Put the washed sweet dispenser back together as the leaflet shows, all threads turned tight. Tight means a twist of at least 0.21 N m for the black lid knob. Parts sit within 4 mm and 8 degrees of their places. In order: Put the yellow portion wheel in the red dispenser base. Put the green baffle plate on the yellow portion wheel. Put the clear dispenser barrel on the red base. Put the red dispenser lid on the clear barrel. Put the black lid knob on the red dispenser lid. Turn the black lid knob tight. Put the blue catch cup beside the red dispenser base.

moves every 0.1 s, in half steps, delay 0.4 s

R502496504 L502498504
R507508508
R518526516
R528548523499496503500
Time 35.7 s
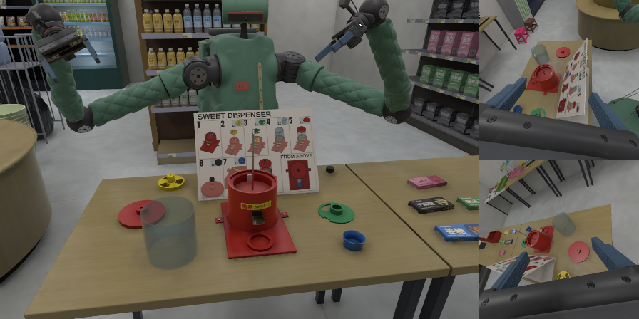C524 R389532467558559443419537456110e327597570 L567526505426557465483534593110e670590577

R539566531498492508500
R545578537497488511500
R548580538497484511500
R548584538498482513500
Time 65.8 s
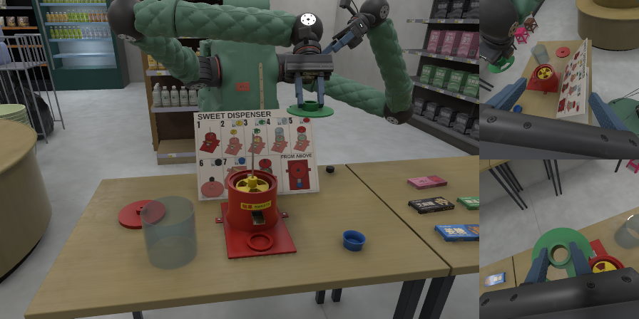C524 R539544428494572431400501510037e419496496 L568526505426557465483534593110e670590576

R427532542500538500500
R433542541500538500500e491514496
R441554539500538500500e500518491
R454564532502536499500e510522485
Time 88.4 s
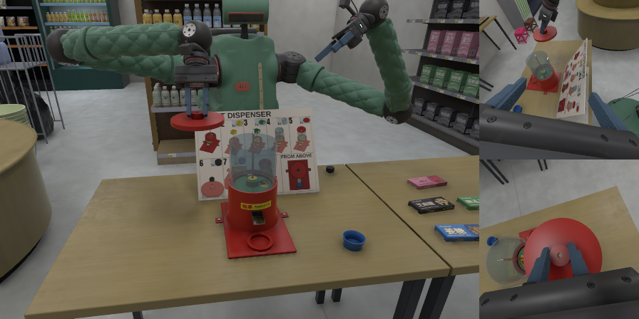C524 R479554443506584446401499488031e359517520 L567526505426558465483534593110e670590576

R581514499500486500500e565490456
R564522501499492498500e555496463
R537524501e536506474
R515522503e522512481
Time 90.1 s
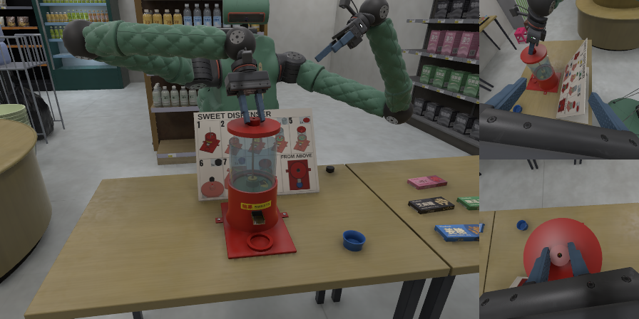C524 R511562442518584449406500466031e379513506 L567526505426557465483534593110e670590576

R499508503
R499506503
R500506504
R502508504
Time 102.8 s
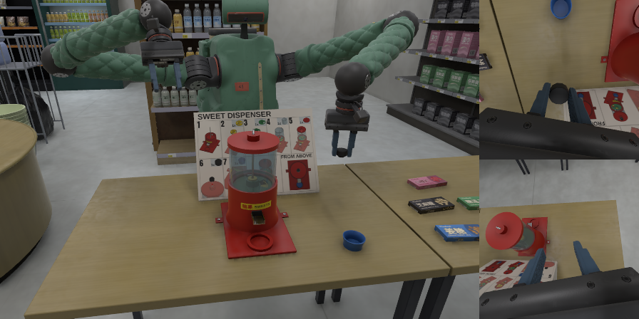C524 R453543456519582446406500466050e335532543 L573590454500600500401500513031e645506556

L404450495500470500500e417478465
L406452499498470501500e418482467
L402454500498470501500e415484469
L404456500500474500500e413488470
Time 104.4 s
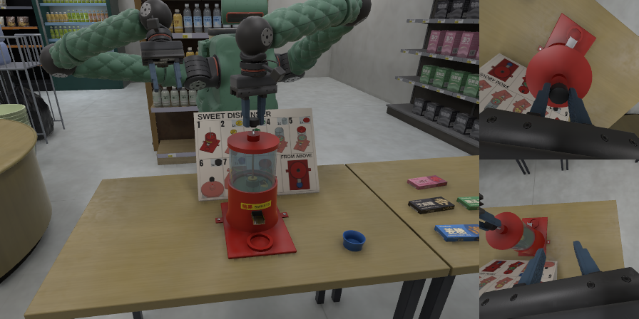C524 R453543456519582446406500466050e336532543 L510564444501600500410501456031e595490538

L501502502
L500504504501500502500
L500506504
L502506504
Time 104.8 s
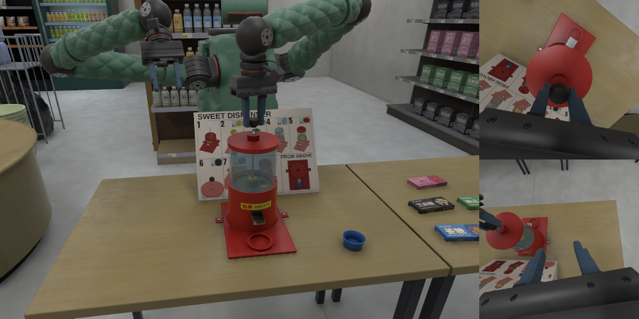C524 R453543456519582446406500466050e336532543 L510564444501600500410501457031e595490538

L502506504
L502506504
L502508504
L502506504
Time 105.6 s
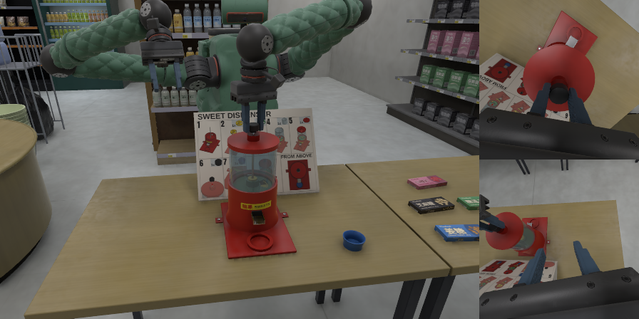C524 R453543456519582446406500466050e336532543 L510568444500600501410500457031e595492537

L499502503498544501500
L500502504498588501500
L502502504500604500500
L502502504501610502500e504550478
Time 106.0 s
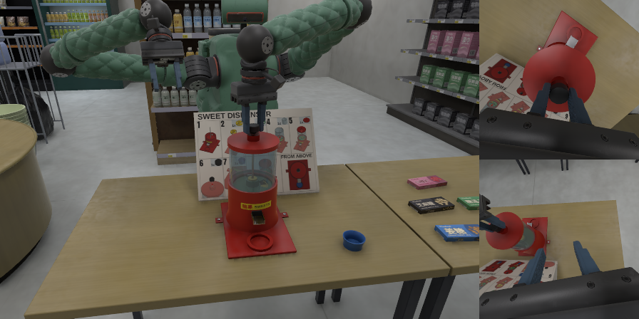C524 R453543456519582446406500466050e336532543 L510569444500600501410500457031e595493537

L500502504501610502500
L500502504500612500500
L502502504500612500500
L502502504501612502500e497542481
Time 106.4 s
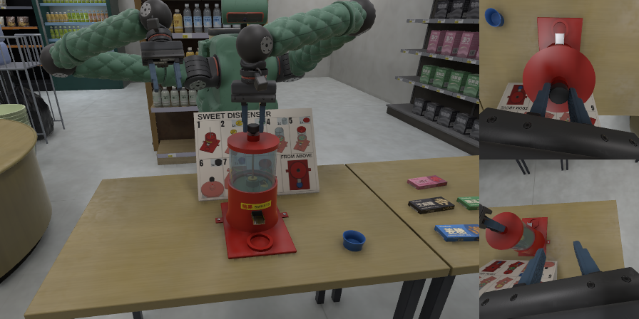C524 R453543456519582446406500466050e336532543 L510569444500600500401500517031e598498535

L502502504501610502500
L502502504500612500500
L502502504500612500500
L501502502500612500500
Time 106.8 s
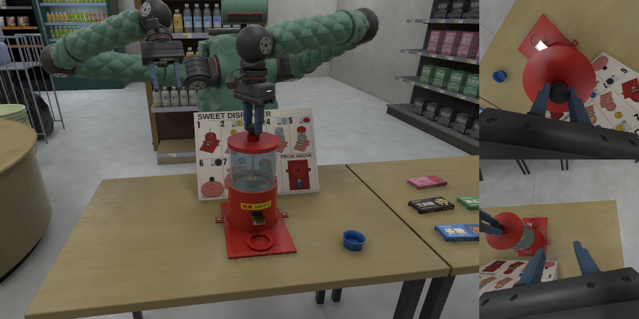C524 R453543456519582446406500466050e336532543 L510569444500600500456500590031e602506532

L501500502500610500500
L501500502501610502500e492534486
L501500502501610502500
L501500502500612500500
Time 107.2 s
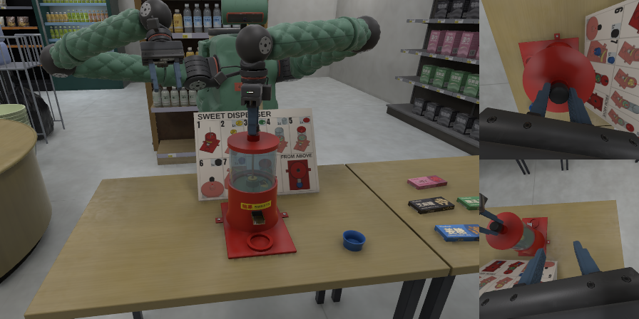C524 R453543456519582446406500466050e336532543 L510569444501600500527500596031e603511531

L501500502500612500500
L501500502500610500500
L501500502500608500500e487526489
L501500502500600500500
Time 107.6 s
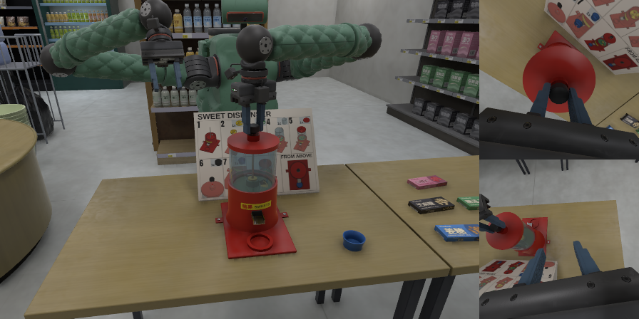C524 R453543456519582446406500466050e336532543 L510569444500600500594500535031e605518529

L501500502500560500500
L501500502500524500500
hold
hold
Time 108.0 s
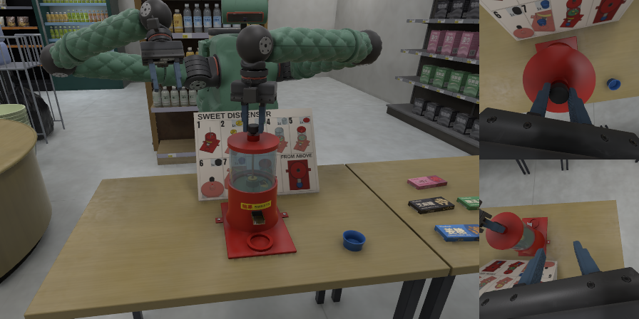C524 R453543456519582446406500466050e336532543 L510569444500600500594500466031e605522528

L502496504
hold
hold
hold
L501498502498466501510
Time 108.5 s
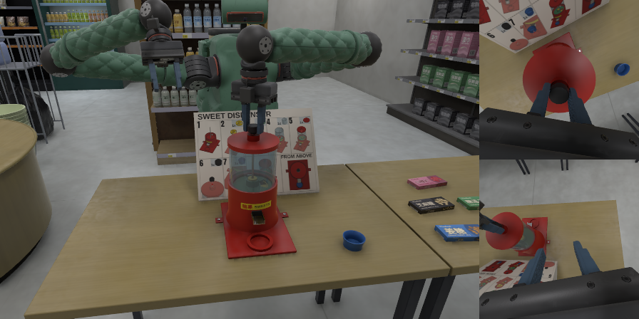C524 R453543456519582446406500466050e336532543 L510569444500600500586500449031e605523528

L501500502498432501500
L501500502500410500500
L499498503500398500500
L500496504500390500500e480486497
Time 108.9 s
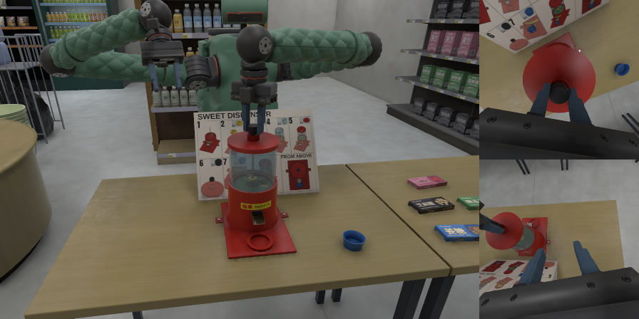C524 R453543456519582446406500466050e336532543 L510569444500600500590500457034e606523528

L502496504500390500500
L502494504500392500500
L502498504500390500500
L502498504498390501500e481484499
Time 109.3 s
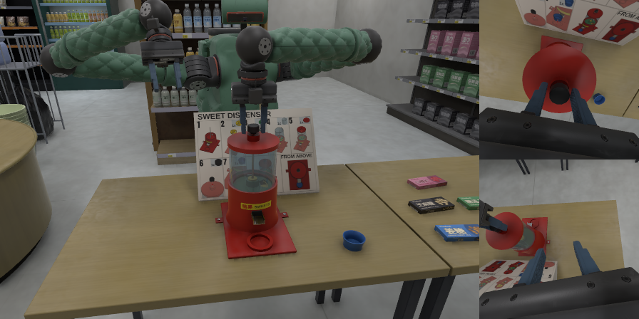C524 R453543456519582446406500466050e336532543 L510569444501600500595499531041e605519529

L501496502498392501500
L502494504500392500500
L502496504500392500500
L501496502500392500500e478480501
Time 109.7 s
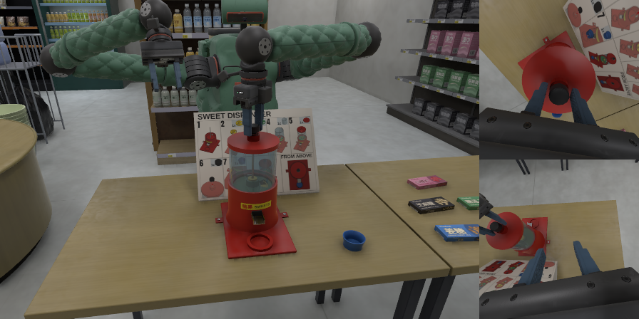C524 R453543456519582446406500466050e336532543 L510569444501600501550499587041e604516529

L502498504500390500500
L502496504498388501500
L502496504498392501500
L502496504500392500500
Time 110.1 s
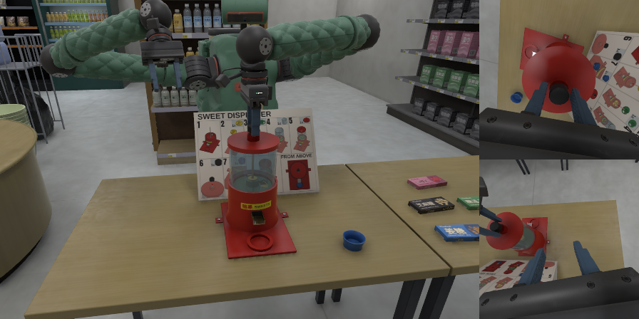C524 R453543456519582446406500466050e336532543 L510569444500600501461499592041e602508532

L499496503500390500500e469476501
L501498502500390500500
L501496502500392500500
L502496504500392500500
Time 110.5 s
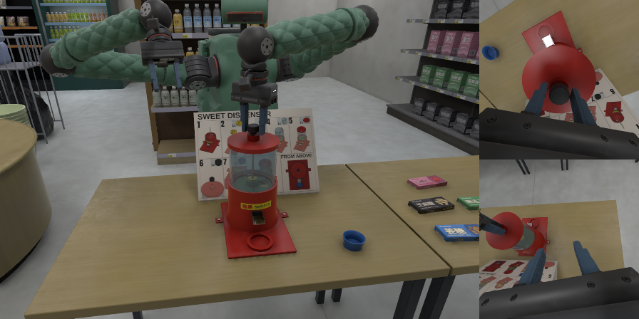C524 R453543456519582446406500466050e336532543 L510569444500600500409499542041e601503533

L502496504500392500500e462474505
L502496504500390500500
L500496504500388500500
L499496503500390500500
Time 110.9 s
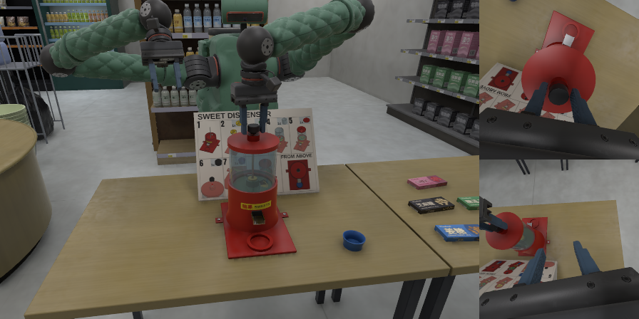C524 R453543456519582446406500466050e336532543 L510569444499600500408500461041e597496536

L501496502500394500500
L504496503500404500500
L502496504500430500484
L502496504500494500500
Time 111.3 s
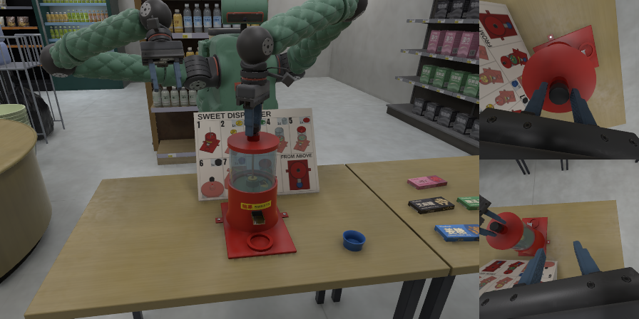C524 R453543456519582446406500466050e336532543 L509569444499600500477500403041e590485540

L502496504500560500500
L504498503500596500500
L504498503500610500500e519552472
L504498503500612500500
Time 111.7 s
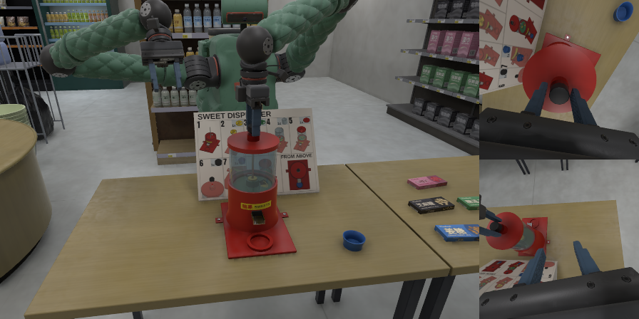C524 R453543456519582446406500466050e336532543 L509569444500600500526500403038e586480542

L501498502500610500490
L501498502500612500500
L501498502500614500500
L501498502501612502500e507552476
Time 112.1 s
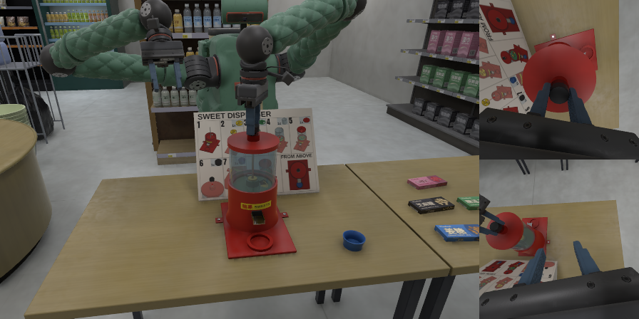C524 R453543456519582446406500466050e336532543 L510569444500600500448500415031e593488539

L501498502501610502500
L501498502498612501500
L500498500498612501500
L500498500501612502500
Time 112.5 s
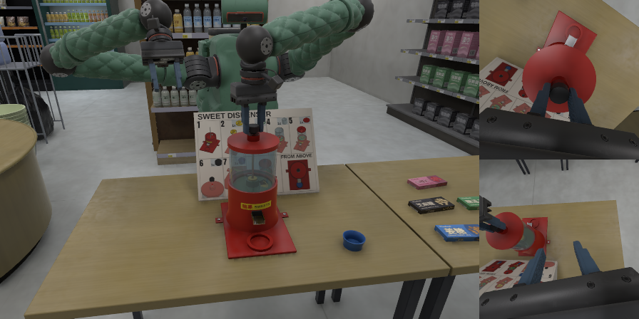C524 R453543456519582446406500466050e336532543 L510569444500600501402500481031e598496535

L500498500501610502500e497544481
L500498500501610502500
L499498503499612503500
L499498503499612503500
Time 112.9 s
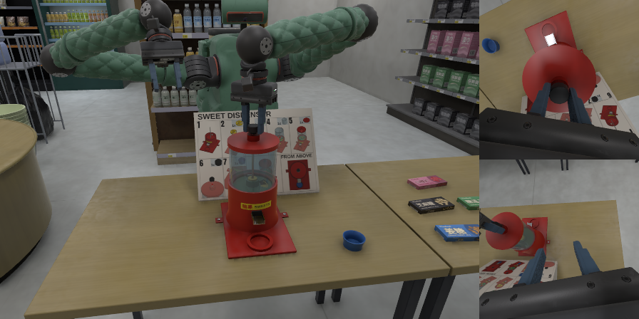C524 R453543456519582446406500466050e336532543 L510569444500600501421500561031e601505533

L499498503500612500500e491538484
L499498503500610500500
L499498503500612500500
L499498503500612500500
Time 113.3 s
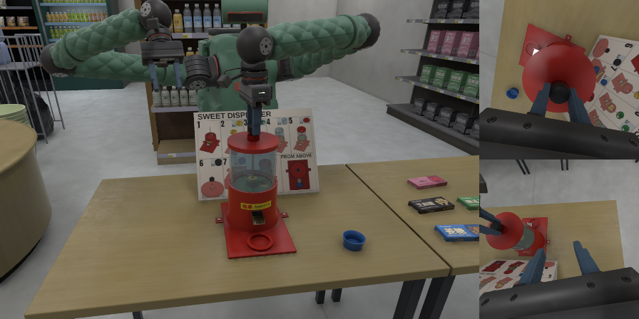C524 R453543456519582446406500466050e336532543 L510569444500600500492500600031e603511531

L499498503501612502500e488530486
L500498504501610502500
L500498504500612500500
L500498504500610500500
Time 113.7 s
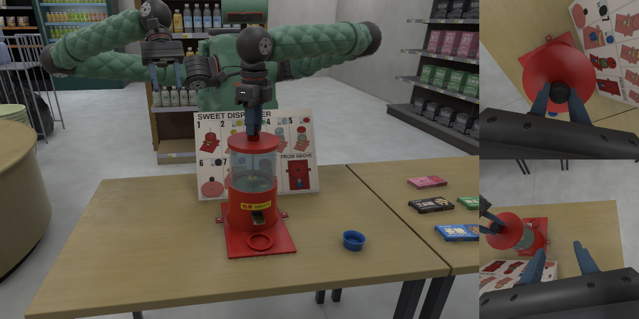C524 R453543456519582446406500466050e336532543 L510569444501600500560500580031e604515530

L500496504500610500500
L500496504500602500500
L500496504500590500500
L502496504500556500500
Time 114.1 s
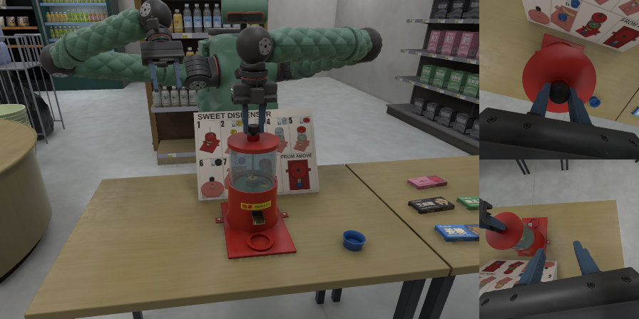C524 R453543456519582446406500466050e335532543 L510569444500600500600500508031e605520529

L502496504500518500500
hold
hold
L502496504500460500510e485496497
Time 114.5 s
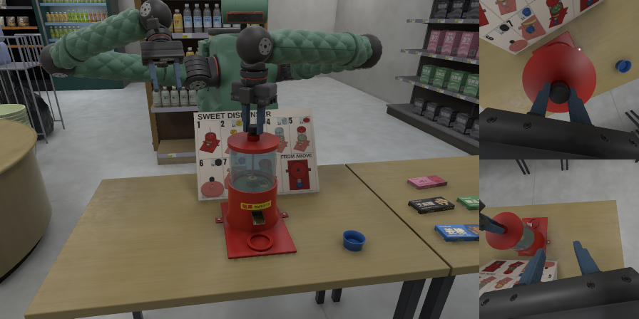C524 R453543456519582446406500466050e336532543 L510569444500600500581500441031e606524527

L502496504500420500500
L502496504500400500500
L502496504500392500500
L502496504500390500500e480486497
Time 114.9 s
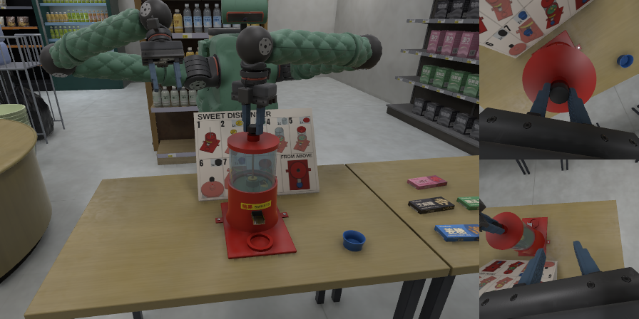C524 R453543456519582446406500466050e336532543 L510569444500600500585500448031e606524528

L500498504500390500500
L502498504500388500500
L502496504500392500500
L502496504500392500500e481484499
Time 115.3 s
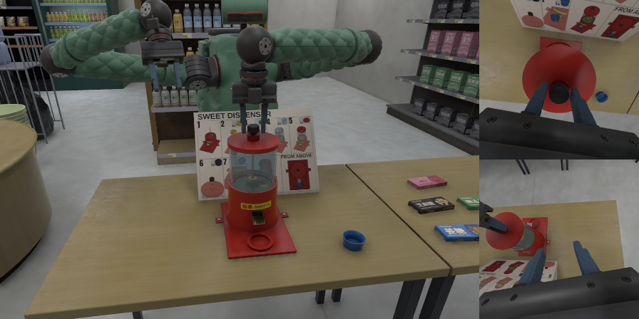C524 R453543456519582446406500466050e336532543 L510569444500600500597500523041e605520529

L501496502498388501500
L501494502498392501500
L502496504500388500500
L502498504500390500500e477482499
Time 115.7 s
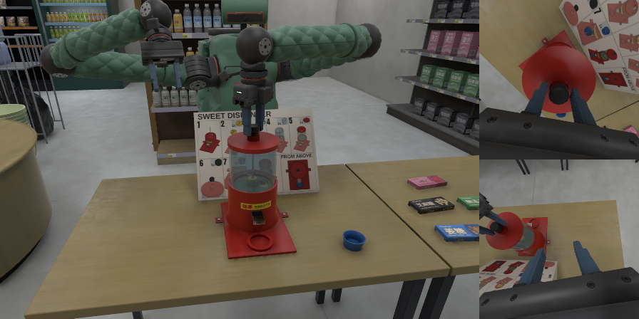C524 R453543456519582446406500466050e336532543 L510569444501600501556499583041e604517529

L502496504500390500500
L502496504500388500500
L502496504500390500500
L501496502498390501500e473478501
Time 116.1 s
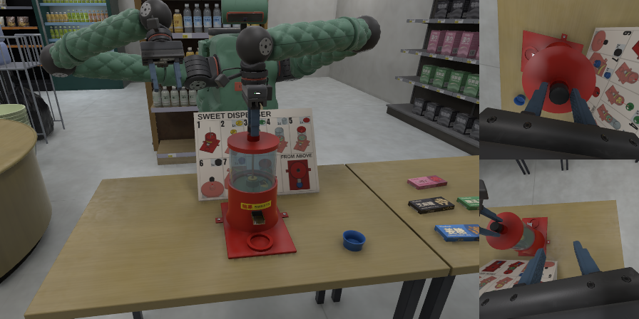C524 R453543456519582446406500466050e336532543 L510569444500600501467500594041e603509531

L501496502500392500500
L500496504500390500500
L502496504500390500500
L501496502500392500500
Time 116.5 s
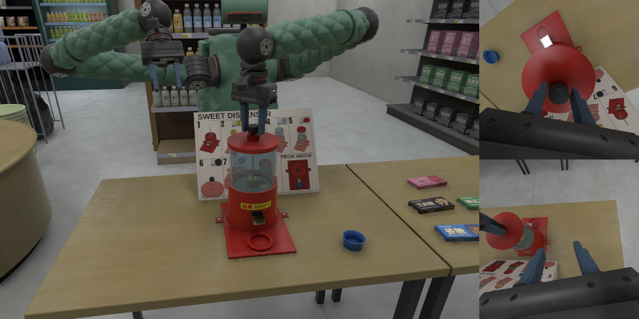C524 R453543456519582446406500466050e336532543 L510569444500600501412499548041e601505533

L501496502499390498500e463474504
L502496504499390498500
L502494504500388500500
L502498504500392500500e459476504
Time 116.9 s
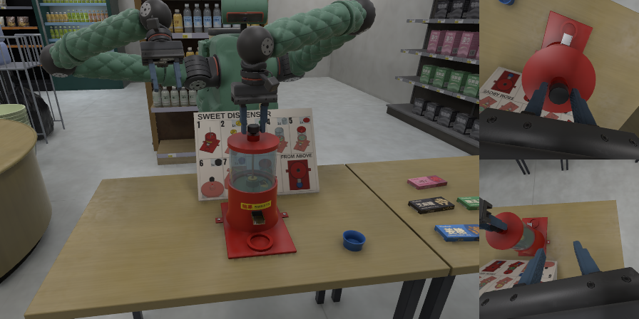C524 R453543456519582446406500466050e336532543 L510569444499600501409500458041e597495536

L501498502500390500500
L501496502500396500500
L502496504500418500484
L502496504498486501500
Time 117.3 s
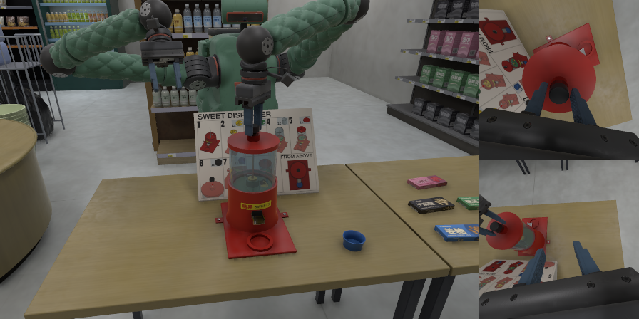C524 R453543456519582446406500466050e336532543 L510569444500600500471500404041e591486539

L502496504500558500500
L504498503500596500500
L504498503500608500500
L504498503500608500500
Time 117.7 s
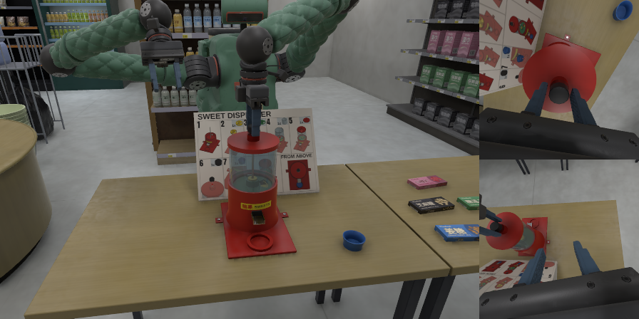C524 R452543456519582446406500466050e336532543 L509569444500600500521500402032e587481542

L503498501498610501490e513552475
L503498501498612501500
L503498501500614500500
L503498501500612500500
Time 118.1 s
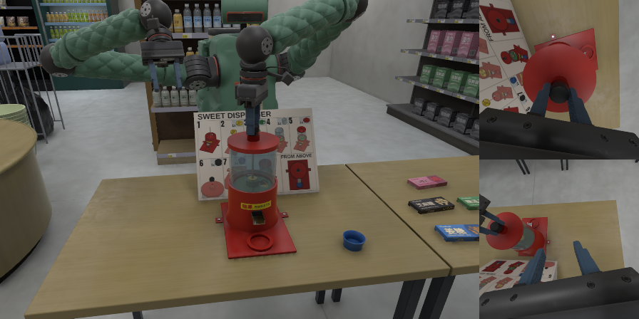C524 R453543456519582446406500466050e336532543 L509569444500600500448500415031e594489538

L502498499499610503500
L502498499499610503500e500544479
L500498500498612501500
L500498500498612501500
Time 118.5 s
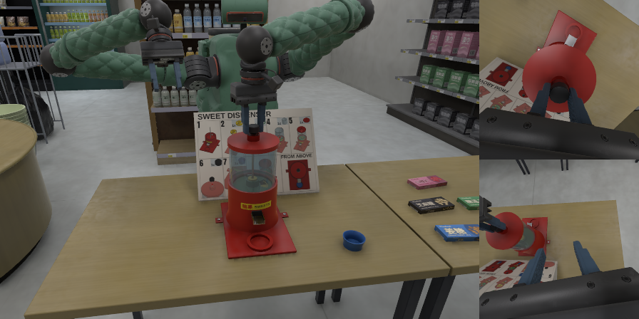C524 R453543456519582446406500466050e336532543 L510569445500600501404500473031e597496536

L500498500500610500500
L500498500500612500500
L498498501501610502500
L498498501501610502500e491536484
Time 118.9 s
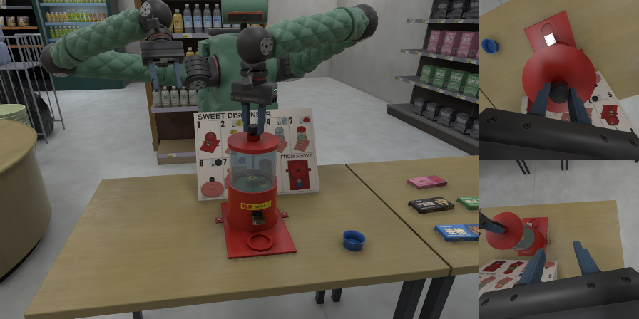C524 R453543456519582446406500466050e336532543 L510569445500600501421500561031e601505533

L498498501501612502500
L499498503501612502500
L499496503501612502500
L497496504501612502500
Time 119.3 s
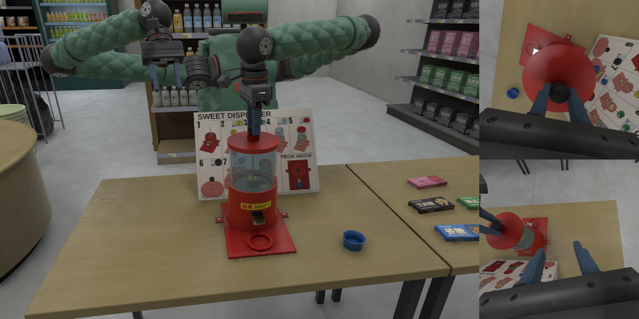C524 R453543456519582446406500466050e336532543 L510569444501600500492500600031e603511531

L497496504500610500500
L498496505500612500500e489530488
L498496505500612500500
L500496504500614500500
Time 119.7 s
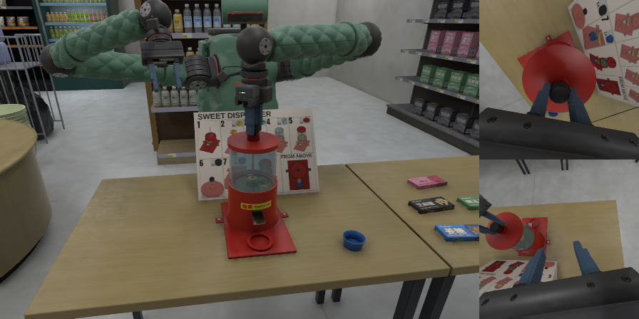C524 R453543456519582446406500466050e335532543 L510569444501600500560499580031e604516530

L500496504500610500500
L500496504500602500500e484524488
L500496504502590499500
L501496506502558499500
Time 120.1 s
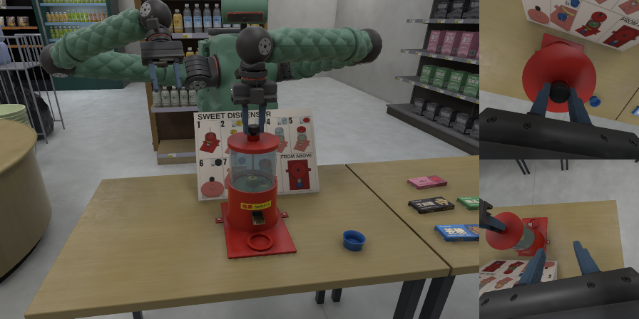C524 R453543456519582446406500466050e335532543 L510569444501600499600499498031e605522528

hold
hold
hold
L502496504500500500500
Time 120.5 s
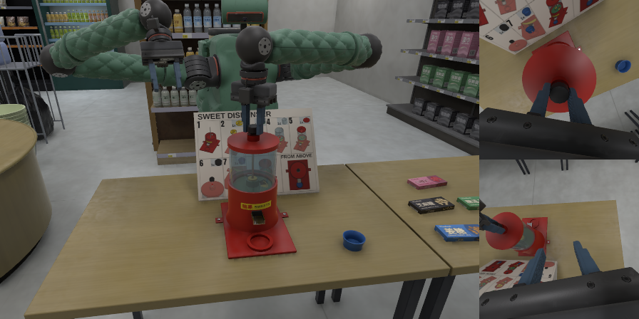C524 R453543456519582446406500466050e336532543 L510569444500600500579499439031e605525527

hold
hold
hold
L502496504500500500500
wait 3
L502496504500458500510
L503496505500416500500
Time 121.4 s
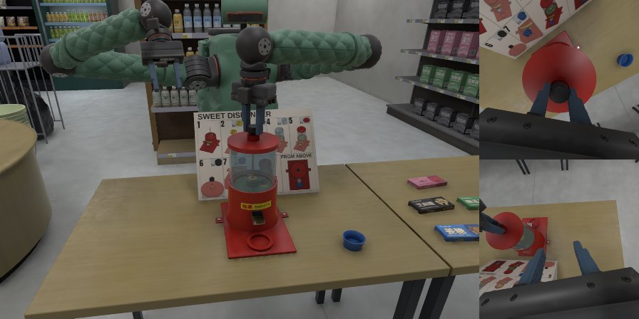C524 R453543456519582446406500466050e336532543 L510569444500600500578499437031e605525527

L503496505500398500500
L502496504500392500500
L499498503500392500500e484488500
L499498503498390501500
L501496502498390501500
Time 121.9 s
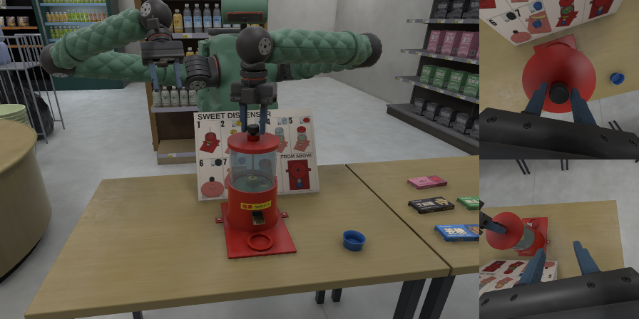C524 R453543456519582446406500466050e336532543 L510569444501600500599499484041e605523528

L502496504500390500500
L502494504500390500500e481486499
L502496504500388500500
L502496504500390500500
